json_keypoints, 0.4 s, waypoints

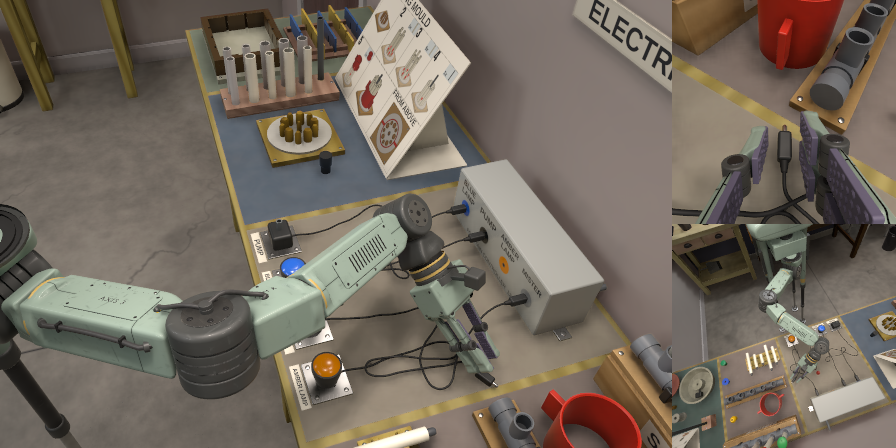R 879 -235 51, 32 -69 -65, -87 -49 9, 26. Base. Camera 491 -636 849, 23 66 -71, 95 -32 1
{"arm": {"points": [840.0, -151.8, 128.5, 898.6, -223.7, 48.9, 858.6, -246.1, 53.0]}, "base": [0.0, 0.0, 0.000]}

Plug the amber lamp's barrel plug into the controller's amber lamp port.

{"arm": {"points": [839.1, -155.0, 104.1, 897.0, -227.5, 24.5, 856.8, -249.5, 28.7]}, "base": [0.1, 0.0, 0.000]}
